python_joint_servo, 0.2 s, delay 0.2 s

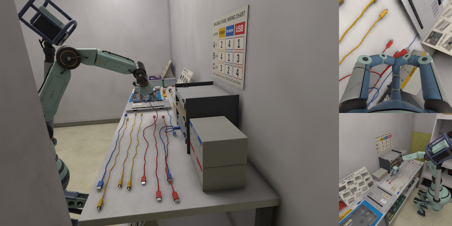R joints -22 11 88 27 49 -11, 523 301 130, 19 52 -83, 93 19 33, 1, tips 0 -9 133, 6 3 130, -8 5 133. Torso joints 48. Base. Camera 536 -974 448, 8 95 -31, 99 -10 -6
arm.servo_j([-0.380, 0.199, 1.528, 0.474, 0.851, -0.189])
arm.gripper.move(0.001)
arm.move_thumb(0.000, -0.009, 0.133)
arm.move_index(0.006, 0.003, 0.130)
arm.move_middle(-0.008, 0.005, 0.133)
torso.move(0.048)
base.move(0.000, 0.000, 0.000)

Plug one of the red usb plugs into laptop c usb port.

arm.servo_j([-0.232, 0.086, 1.663, 0.488, 0.747, -0.057])
arm.gripper.move(0.000)
arm.move_thumb(0.000, -0.003, 0.129)
arm.move_index(0.001, 0.000, 0.127)
arm.move_middle(0.002, -0.001, 0.126)
